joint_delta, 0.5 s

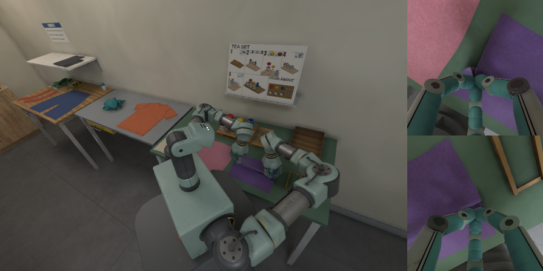R joints 96 0 -104 89 -120 101 -6, 469 50 48, 7 -13 -99, -46 -88 8, 0, tips 0 -8 147, 7 3 147, -6 3 148. L joints 85 48 -89 125 -130 120 38, 372 232 52, -13 10 -99, 99 5 -13, 0, tips 0 8 143, 6 -4 142, -4 -1 140. Torso joints 271. Base. Camera -35 -350 892, 27 70 -66, 88 -46 -13

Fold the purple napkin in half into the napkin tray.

R500501499500500499499518t500490499i509505499m490506499 L521499508503516517495526t500477484i473516475m524513479 B500500500
